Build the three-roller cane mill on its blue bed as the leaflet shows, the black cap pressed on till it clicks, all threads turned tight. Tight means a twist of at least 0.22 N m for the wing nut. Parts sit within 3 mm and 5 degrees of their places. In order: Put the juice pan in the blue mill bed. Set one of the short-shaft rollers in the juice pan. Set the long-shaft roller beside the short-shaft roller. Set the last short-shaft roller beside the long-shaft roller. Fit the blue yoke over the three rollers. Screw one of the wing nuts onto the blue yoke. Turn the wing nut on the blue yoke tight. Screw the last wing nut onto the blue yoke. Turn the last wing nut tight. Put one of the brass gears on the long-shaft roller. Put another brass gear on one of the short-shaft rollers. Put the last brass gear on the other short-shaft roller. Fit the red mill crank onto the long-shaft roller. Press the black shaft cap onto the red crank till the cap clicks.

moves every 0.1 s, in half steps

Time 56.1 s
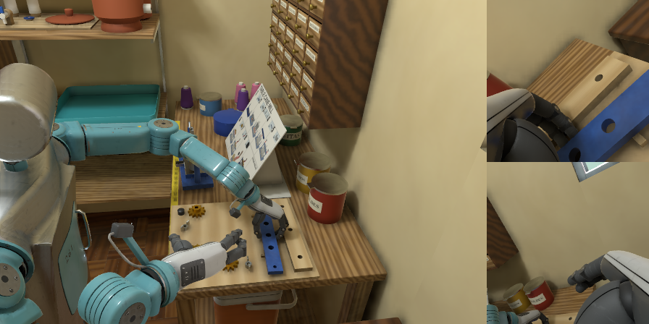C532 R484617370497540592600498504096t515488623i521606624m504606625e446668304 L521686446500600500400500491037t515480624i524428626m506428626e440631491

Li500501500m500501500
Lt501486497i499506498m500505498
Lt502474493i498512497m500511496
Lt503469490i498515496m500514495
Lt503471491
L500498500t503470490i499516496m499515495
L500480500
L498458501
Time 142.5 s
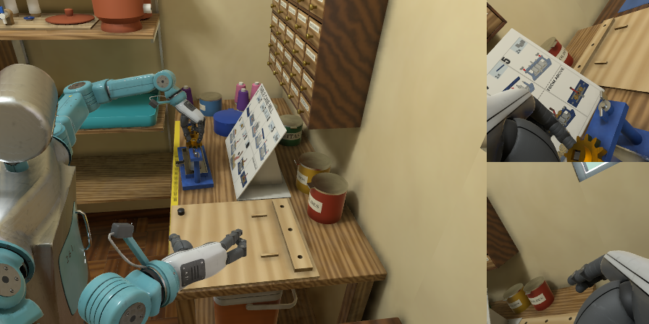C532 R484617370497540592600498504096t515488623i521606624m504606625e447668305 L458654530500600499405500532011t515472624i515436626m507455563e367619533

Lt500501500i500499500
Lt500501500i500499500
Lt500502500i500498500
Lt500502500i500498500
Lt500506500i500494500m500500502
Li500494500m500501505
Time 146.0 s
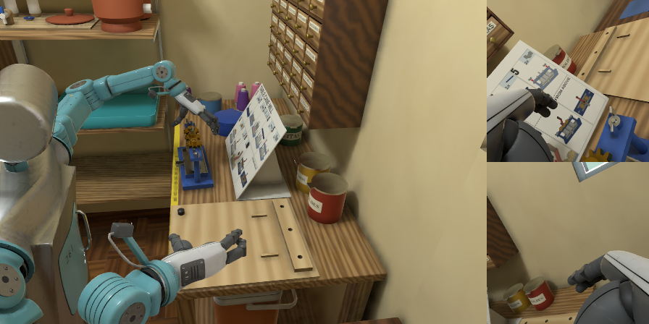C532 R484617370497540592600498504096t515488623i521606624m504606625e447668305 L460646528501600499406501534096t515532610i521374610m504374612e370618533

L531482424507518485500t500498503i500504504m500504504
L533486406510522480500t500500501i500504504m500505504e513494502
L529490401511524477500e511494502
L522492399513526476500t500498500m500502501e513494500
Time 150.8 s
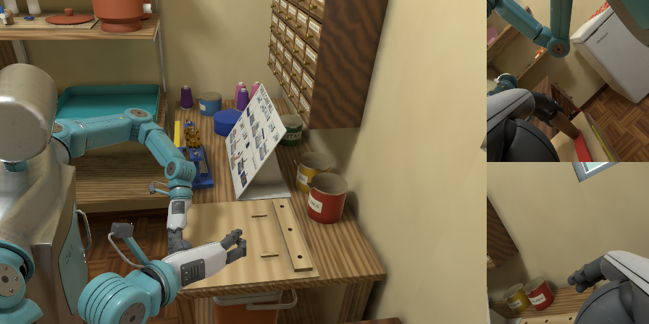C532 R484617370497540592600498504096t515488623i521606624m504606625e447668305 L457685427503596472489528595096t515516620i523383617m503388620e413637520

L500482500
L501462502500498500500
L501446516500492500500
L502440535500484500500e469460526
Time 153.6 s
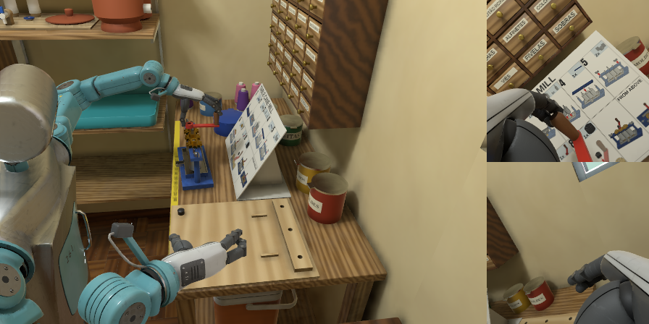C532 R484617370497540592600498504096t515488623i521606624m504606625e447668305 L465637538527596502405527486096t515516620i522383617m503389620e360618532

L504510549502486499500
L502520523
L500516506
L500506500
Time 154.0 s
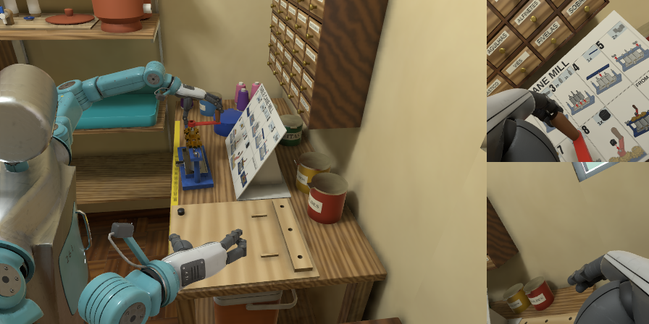C532 R484617370497540592600498504096t515488623i521606624m504606625e447668305 L466640545527596504406527480096t515517620i522383617m503389620e360618532

hold
hold
hold
L500500500499502498500
L500500500497502497500
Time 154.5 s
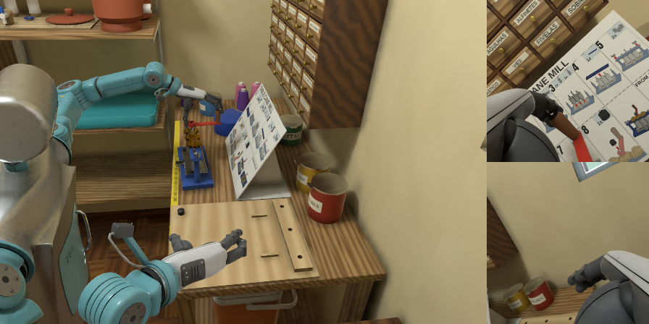C532 R484617370497540592600498504096t515488623i521606624m504606625e447668305 L466640545528596504406528481096t515517620i522383617m503389620e360618532

L500504500497502497500
L500508500
L500512500
L499516498
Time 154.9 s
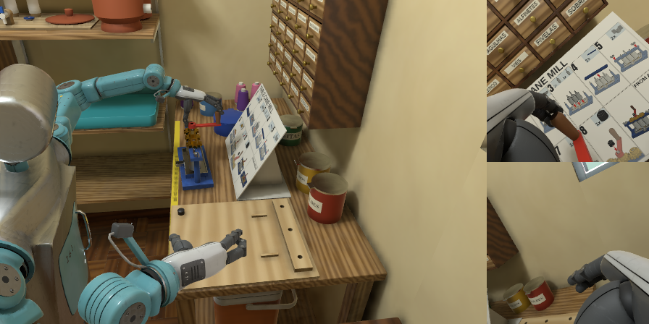C532 R484617370497540592600498504096t515488623i521606624m504606625e447668305 L466642545529596502406529481096t515517620i522383617m503389620e359618532

L499518498
L500520500i495515505
L500520500
L500518500500498500500
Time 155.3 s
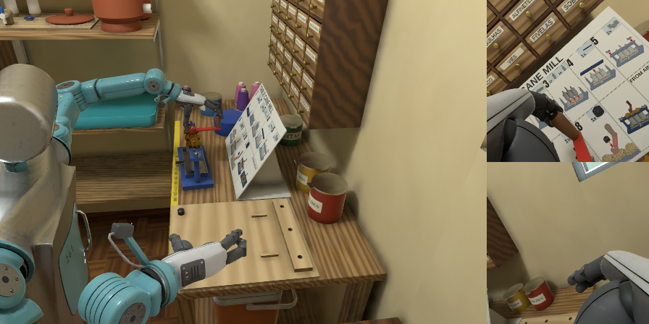C532 R484617370497540592600498504096t515488623i521606624m504606625e447668305 L466646545529596502406529481096t515517620i522383617m503389620e358619532

L498514501
L499508503
hold
L500504500
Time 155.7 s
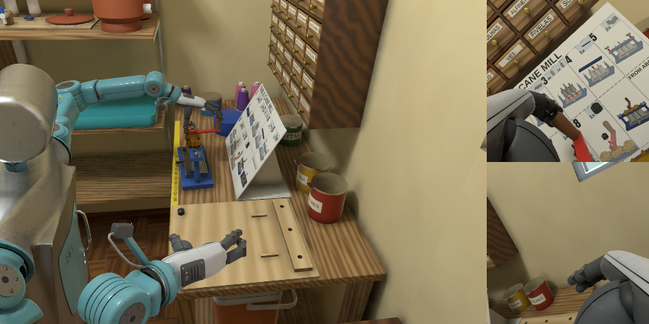C532 R484617370497540592600498504096t515488623i521606624m504606625e447668305 L466648545529596502406529480096t515517620i522383617m503389620e358619532

hold
L500502500
Lt499476505m505506502
Lt499488503i497507503m502503501
Lt501500500i500500501m500500499
Lt500501499i500499499m500499499
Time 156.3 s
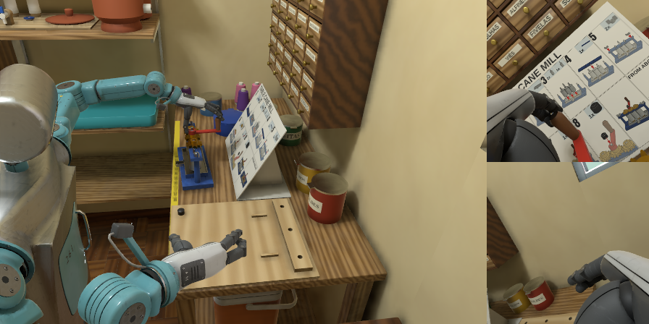C532 R484617370497540592600498504096t515488623i521606624m504606625e447668305 L466648545528596502406528480096t515518620i522381617m503388620e358619532

L500502500t500502499i500499499m500498499
Lt500502499i499499498m501498498
Lt504503499i499498498m501497498
Lt501503498i499497497m501496497
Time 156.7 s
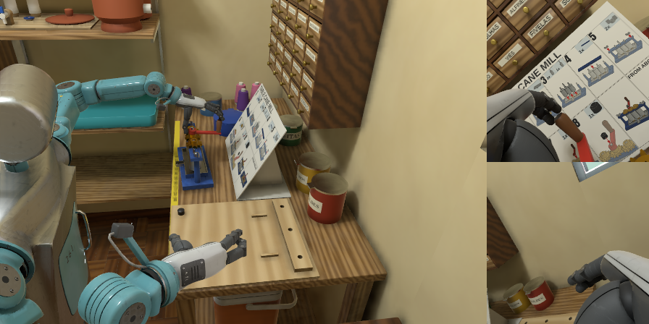C532 R484617370497540592600498504096t515488623i521606624m504606625e447668305 L466648545529596502406529480096t516520618i522380615m503385618e358619532

Lt499503499i500499499m500497499
Lt497504498i500501501m500497500
Lt496503498m500498500
Lt497502498m500498499
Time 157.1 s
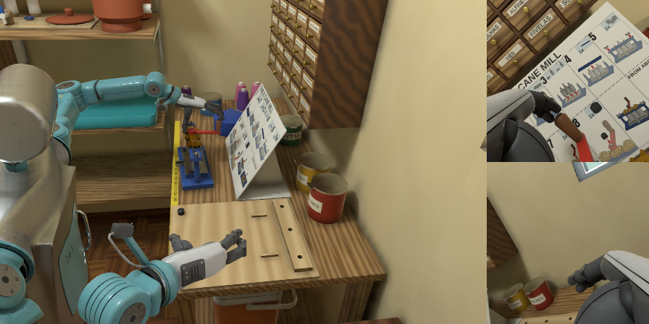C532 R484617370497540592600498504096t515488623i521606624m504606625e447668305 L466648545529596502406529480096t514525616i522379615m504381617e358619532

Lt501502499
Lt502501499
hold
L500490500
L500472500
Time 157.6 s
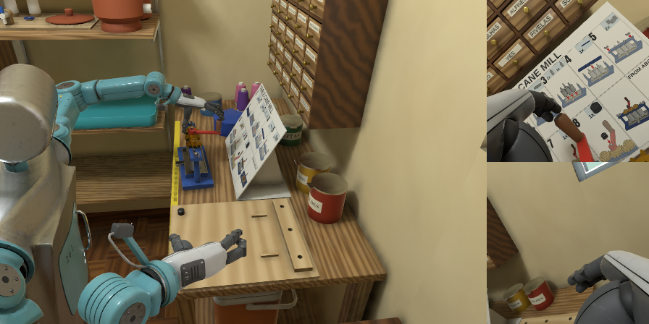C532 R484617370497540592600498504096t515488623i521606624m504606625e447668305 L466648545529596502406529480096t515526615i522380615m504380616e358619532

L500456500
L500444500
L500444500
L502450499
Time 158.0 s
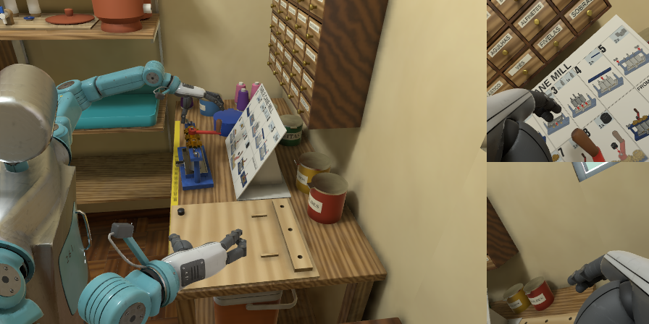C532 R484617370497540592600498504096t515488623i521606624m504606625e447668305 L466638545529596502406529480096t515526615i522380615m504380616e360618532

L502464499
hold
L500496500
hold
hold
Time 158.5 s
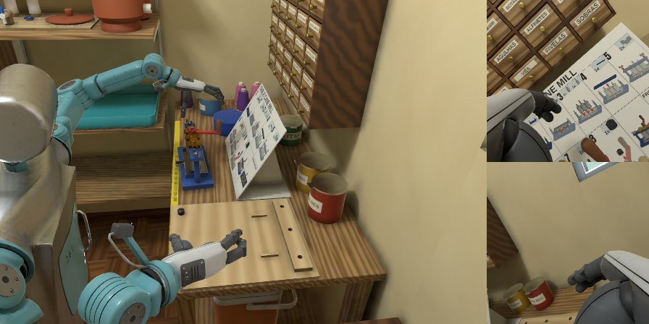C532 R484617370497540592600498504096t515488623i521606624m504606625e447668305 L466633545529596502406529480096t515526615i522380615m504380616e362618532

Li500501501m501500501
Lt500497502i500504503m501502502
Lt500493505i501508506m502506505
Lt501489507i502510507m502511507
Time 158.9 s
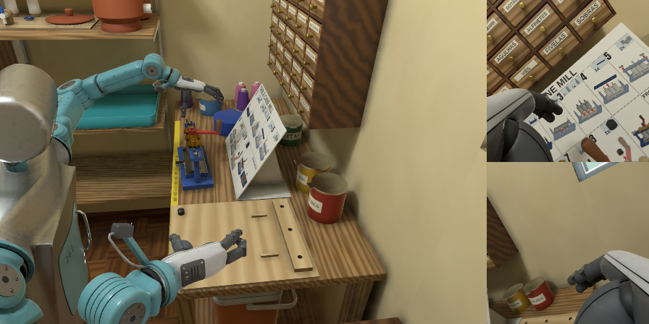C532 R484617370497540592600498504096t515488623i521606624m504606625e447668305 L466633545529596502406529480096t515523617i522383618m505382618e362618532

Lt501489506i502511506m502511507
Lt502493504
Lt500496502m500504502
Lt499498501
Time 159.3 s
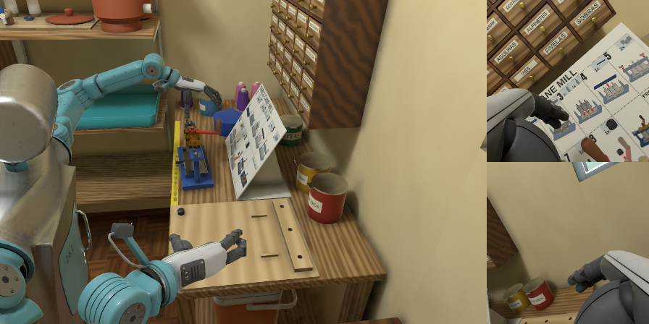C532 R484617370497540592600498504096t515488623i521606624m504606625e447668305 L466633545529596502406529480096t517513623i524393624m507393625e361618532

hold
L501488497501502502500t499495501i500510501m500506500
L506464492503506501500t499489501i500515501m500511500
L513450476505512502500t500489501i500514501m500512500
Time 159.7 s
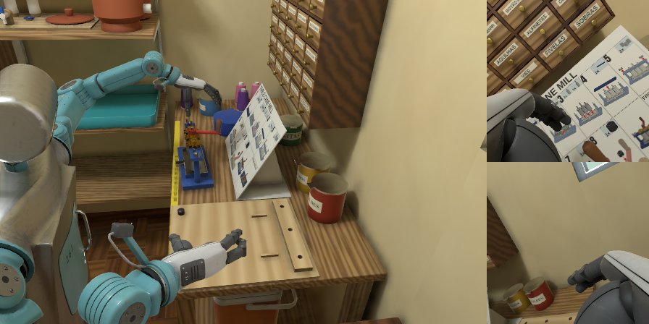C532 R484617370497540592600498504096t515488623i521606624m504606625e447668305 L466631545528596502406528481096t515509624i524400625m506397625e363618533

L521452457510516503500t500488500i500512500m500512500
L526470434514518504500t500488500i500512500m500512500
L527494414520522504500t500488500i500511500m500512500
L523516401524526502500t500488500i500512500m500512500
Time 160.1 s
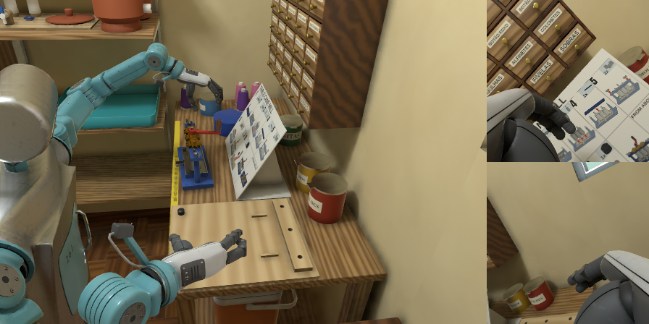C532 R484617370497540592600498504096t515488623i521606624m504606625e447668305 L471623532526596509404527498060t515492624i524419625m506415625e372617533

L515534397523530498500t500489500i500510500m500512500
L505550399518534498500t500490500i500505500m500511500
L494560405513536502500t500492500i500503500m500505500
L487566409510538503500t500497500m500503500
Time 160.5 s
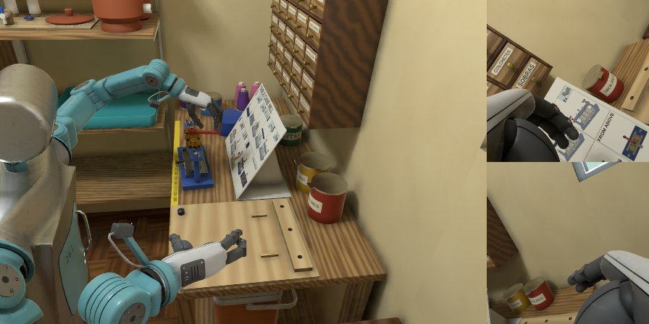C532 R484617370497540592600498504096t515488623i521606624m504606625e447668305 L473632512529594516406525523037t515480624i524428625m506428625e373619533

L480570412506538504500t500501500
L473572416503538508500t500497499i500503499m500504499
L467572425500538511500t500498500i500501500m500501500
L466570431497536516500t500497500i500501500m500501500
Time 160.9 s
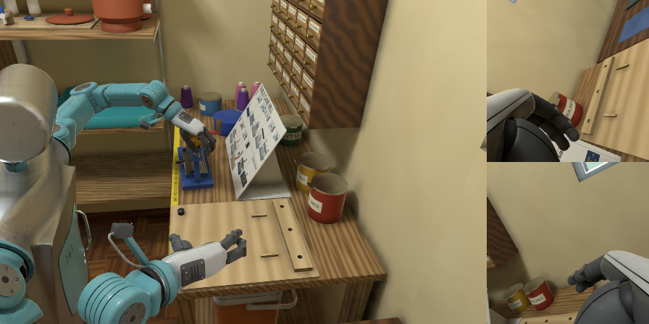C532 R484617370497540592600498504096t515488623i521606624m504606625e447668305 L468647494528595511415520549032t515477624i524430625m506430625e372620533

L466566440495534521500t500500501i500499500m500499500
L464566445493530523500t500501500i500499500e515504501
L463568449493528528500t500501500
L461572454495528527500
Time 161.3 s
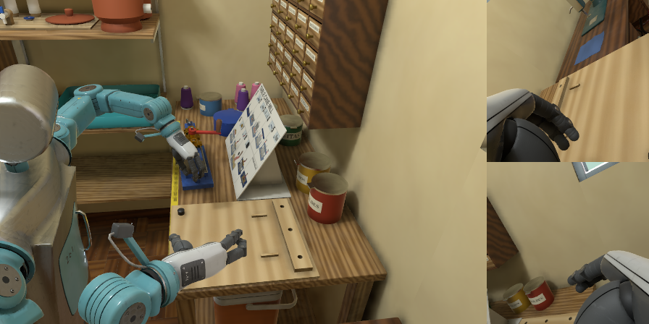C532 R484617370497540592600498504096t515488623i521606624m504606625e447668304 L460661482514599502425509566033t515478624i524429625m506429625e375622533

L458582458498526526500
L463580466500522519500
L476568479500514511500
L490546491499508504500
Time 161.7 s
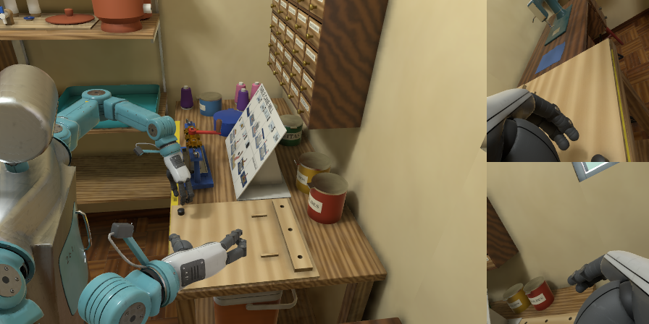C532 R484617370497540592600498504096t515488623i521606624m504606625e447668304 L453677474501600500436500577033t515478624i524429625m506429625e379626533

L497522497501502502500
hold
hold
hold
hold
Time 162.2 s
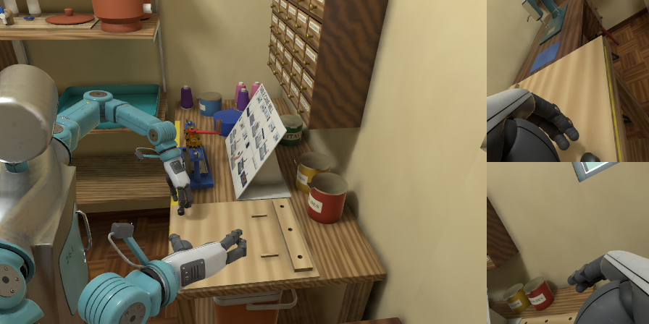C532 R484617370497540592600498504096t515488623i521606624m504606625e447668304 L452680474500600500437500577033t515478624i524429625m506429625e379626533

L503504501500490500500t500499500
L503512501500478500500t500495499i500502500m500502500
L502524499499472498500t500498500i500501500m500501500
L502532499499474498500t500495499i500502499m500502499
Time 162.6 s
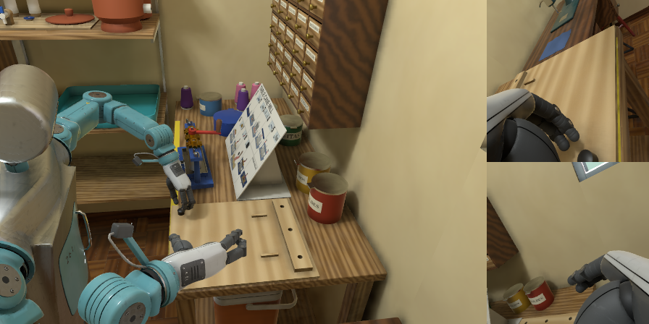C532 R484617370497540592600498504096t515488623i521606624m504606625e447668304 L453683474500600500426500567029t515475624i524430625m506430625e378627533

L500534500500484500500t500500501i500502500m500501500
L500528500t500497500i500505500m500504500
L500516500t500497501i500508501
Lt500495500i500504500m500504500
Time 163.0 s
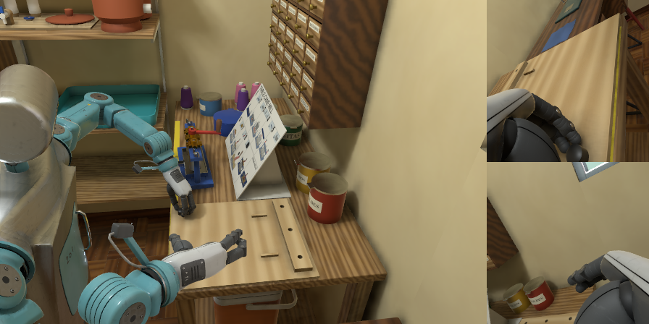C532 R484617370497540592600498504096t515488623i521606624m504606625e447668304 L453688474500600500423500564021t516472625i524437626m506434625e378628533

Lt500495500i500504500m500504500
Lm500504501
Lt500497499m501500500
Lt501488496i499506498m500503498
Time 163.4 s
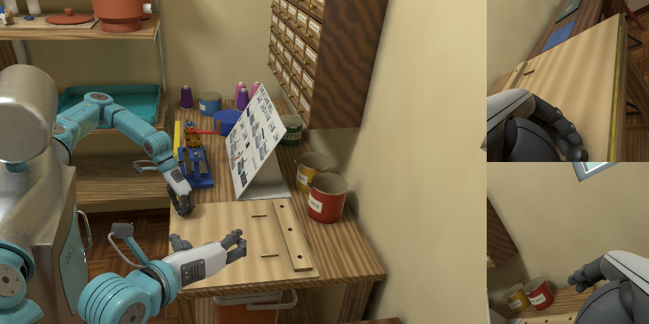C532 R484617370497540592600498504096t515488623i521606624m504606625e447668304 L453688474500600500423500564017t515469624i524437626m507437625e378628533

Lt502480493i498510496m500507496
L500490500t502484495i498509497m499506497
L500470500t501488496m500505498
L501446508500496500500t501489497
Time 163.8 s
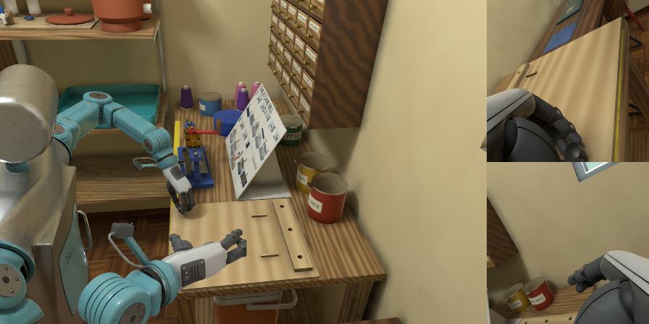C532 R484617370497540592600498504096t515488623i521606624m504606625e447668304 L453685474500600500423500564013t515466624i524438625m506438624e378628533

L502428523500488500500m500504499
L502418544500478500500
L503416563500472500500
L504418577500468500500
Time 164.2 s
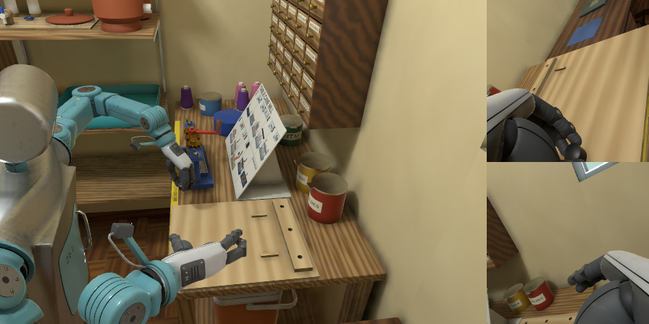C532 R484617370497540592600498504096t515488623i521606624m504606625e447668304 L453667484500600500413500550014t515467624i523438625m506438624e372623533

L504424585500466500500
L506428589500464500500t502486495i499509497m500505498
L504434590501462502500t502485495
L504438592501460502500t501491497i499507498m500503499
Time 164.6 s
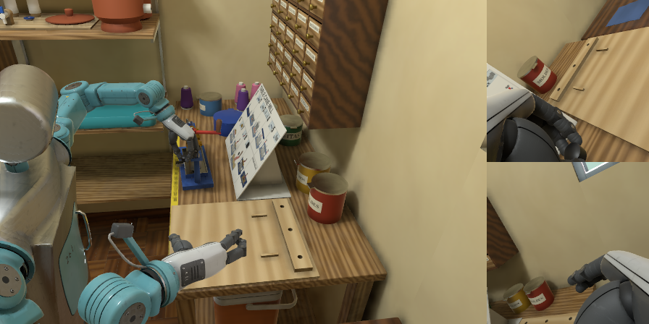C532 R484617370497540592600498504096t515488623i521606624m504606625e447668305 L454653503500600500403500526013t515466624i524438625m506438624e365619533

L506440595500460500500t501490497i499508498m500504499
L506444597500462500500m500503499
L505448600502462499500t502488496m500504498
L506454604502464499500t502487496i498509497m500505498
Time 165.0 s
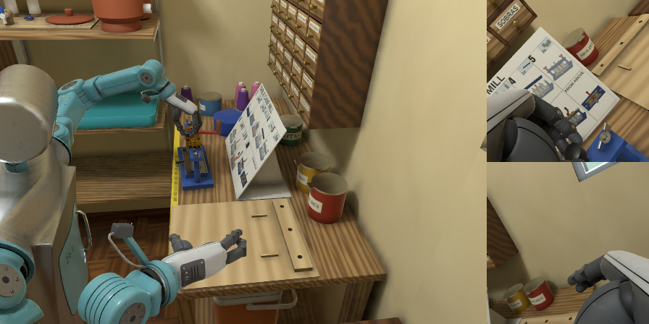C532 R484617370497540592600498504096t515488623i521606624m504606625e447668305 L454642521500600500400500502013t515467624i525438625m506438624e363618533

L504464604503468501500t502486496
L505480594501474502500
L504500573500482500500
L502520548502488499500
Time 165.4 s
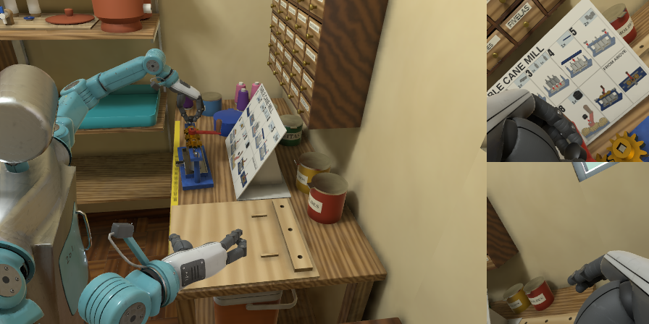C532 R484617370497540592600498504096t515488623i521606624m504606625e447668304 L455638541500600499402500482013t515466624i524439625m506438624e365618533

L500536523502492499500t502488496
L501534508t501493498i498507498m500502500
L501520502
Li499506498
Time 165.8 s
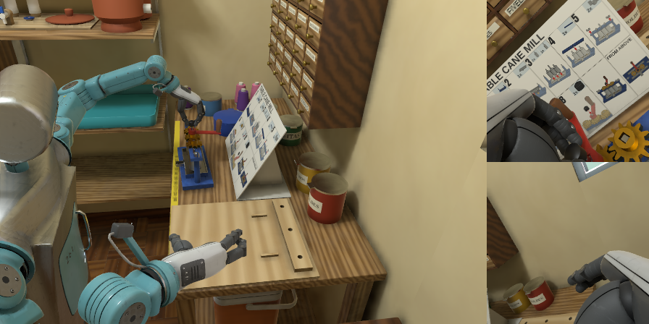C532 R484617370497540592600498504096t515488623i521606624m504606625e447668304 L455644543500600500402500479014t515467624i524438625m506438625e363618533

hold
hold
L499500498499500498500t501493498
L499502496501500496500
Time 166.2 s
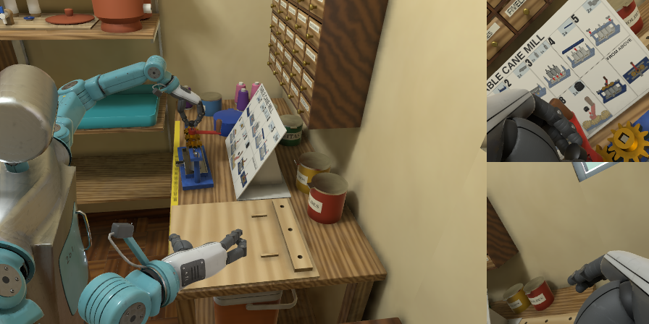C532 R484617370497540592600498504096t515488623i521606624m504606625e447668304 L455644543500600500402500479014t515467624i524439625m506438625e363618533

L499504496
L497508499499498498500
L500514500
L500520500
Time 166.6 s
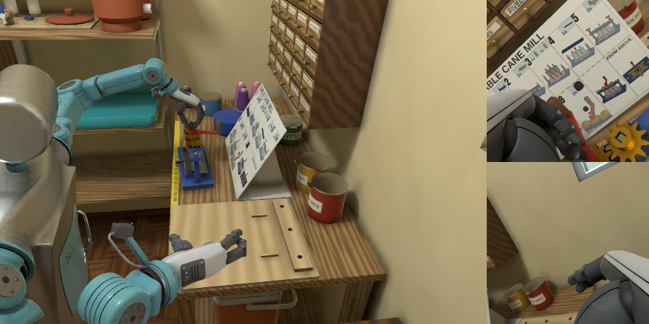C532 R484617370497540592600498504096t515488623i521606624m504606625e447668304 L455645542502600500402502478014t515467624i524439625m506438625e361618532

L500520500
L500516500
L500514500
L500516500t502491498i498506498
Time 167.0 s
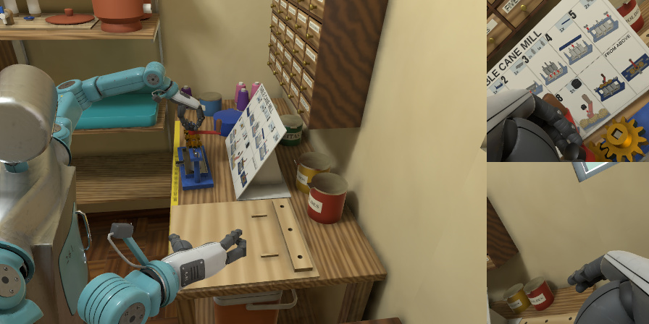C532 R484617370497540592600498504096t515488623i521606624m504606625e447668304 L455648542503600500402503478013t515467624i524439625m506438625e360618532

L500520500t502490498i498507498m500503499
L500520500t503488497i498508498m500504499
L498520501t503486496m500504499
hold
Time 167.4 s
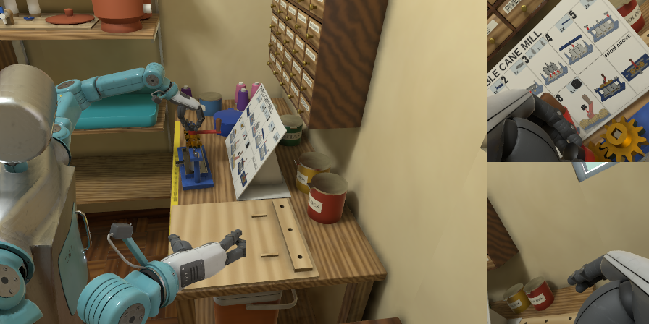C532 R484617370497540592600498504096t515488623i521606624m504606625e447668305 L455649542504600500402504478013t515467624i524439625m506439624e360618532

Lt503488496m500503499
hold
Lt503489497
L500514500
L500504500t503487496i499509497m500504499
L500496500
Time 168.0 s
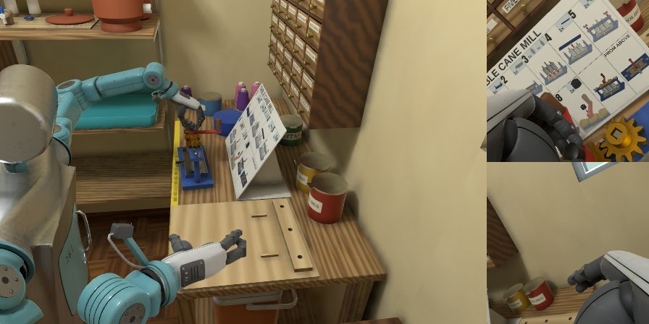C532 R484617370497540592600498504096t515488623i521606624m504606625e447668305 L455649542503600500402503478013t515467624i524440625m506438624e360618532

L500494500
L500492500
Lt502492498i498506498m500502500
Lt502491498i498507498
Lt502490498m500503499
Lt502489497i498508497m500504498
Lt502492498i499506498m500503499
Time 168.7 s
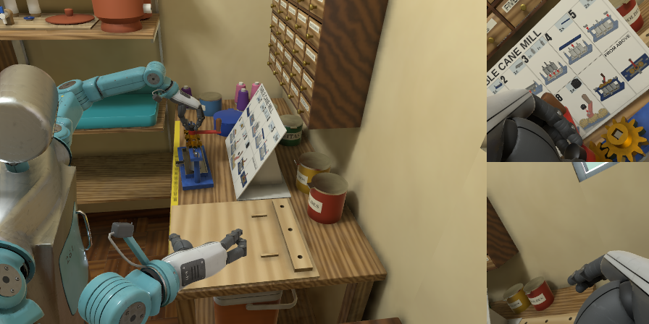C532 R484617370497540592600498504096t515488623i521606624m504606625e447668304 L455648542502600500402502478014t515467624i524439625m506438625e360618532

Lt501498499i500502499m500501499
Lt500501500i500499500m500499500
Lt500501500i500499500m500498500
Lt500502500i500498500m500498500
Lt500502500i500498500m500498500
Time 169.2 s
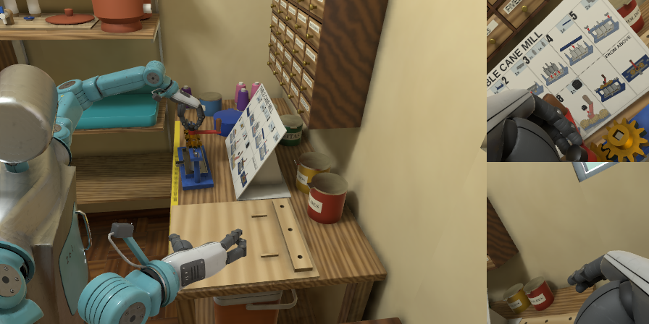C532 R484617370497540592600498504096t515488623i521606624m504606625e447668304 L455647542502600500402502478018t515469625i524437626m506436625e361618532

Lt500505500i500494500m500495500
Li499495500m500496500
Lm500498500
hold
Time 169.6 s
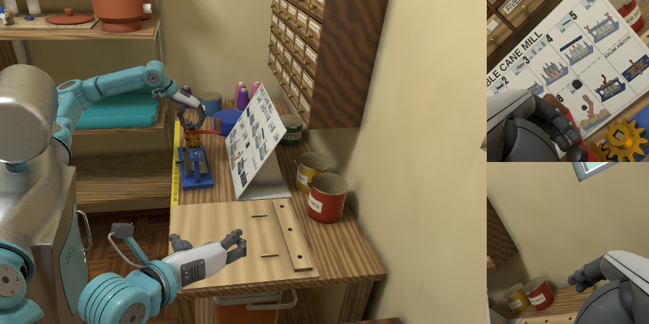C532 R484617370497540592600498504096t515488623i521606624m504606625e447668304 L455647542502600500402502478027t515474625i524432626m506432625e361618532

hold
hold
L500482500i500501500
L500462500t500502500i500499500m500498500
L497444497501502497500t500508500i500493500m500493500
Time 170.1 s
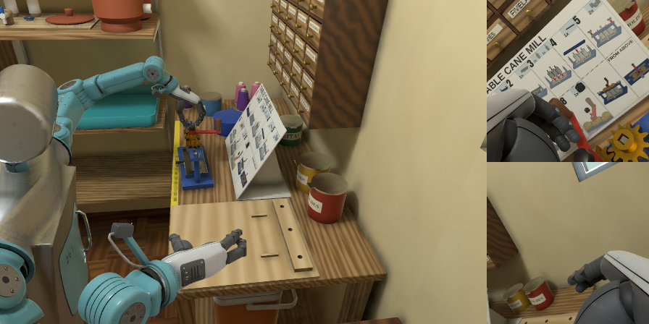C532 R484617370497540592600498504096t515488623i521606624m504606625e447668304 L455642542502600500402502478029t515475625i524431626m506431625e362618532

L493440492505500496500t500513500i500487500m500487500
L481448483513500489500t500516500i500485500m500485500
L474462473521500482500t500511500
L465472468524500479500
